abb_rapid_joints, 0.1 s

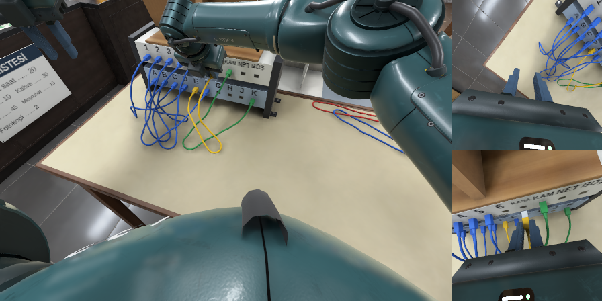R joints 102 -19 -110 48 -102 73 -97, 606 122 161, 59 -12 -80, -20 -98 0, 13. L joints 135 65 -122 91 -79 92 -140, 474 421 263, 17 6 -98, 31 -95 0, 30. Torso joints 341. Base. Head 8 52. Camera 104 11 462, 61 9 -79, 14 -99 0
T_ROB_R: MoveAbsJ [102.0,-19.3,-110.4,47.6,-102.1,72.9,-96.8], vmax, fine, tool0;
T_ROB_R: g_MoveTo 12.9;
T_ROB_L: MoveAbsJ [135.0,65.2,-121.8,91.3,-79.1,92.0,-140.1], vmax, fine, tool0;
T_ROB_L: g_MoveTo 30.0;
Set_torso [341.3];
Set_base [0.0,0.0,0.0];
Set_head [8.0,52.0];

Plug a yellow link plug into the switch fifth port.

T_ROB_R: MoveAbsJ [101.4,-19.7,-110.5,46.0,-102.1,72.5,-97.8], vmax, fine, tool0;
T_ROB_R: g_MoveTo 0.0;
T_ROB_L: MoveAbsJ [134.9,65.2,-121.8,91.3,-79.1,92.0,-140.0], vmax, fine, tool0;
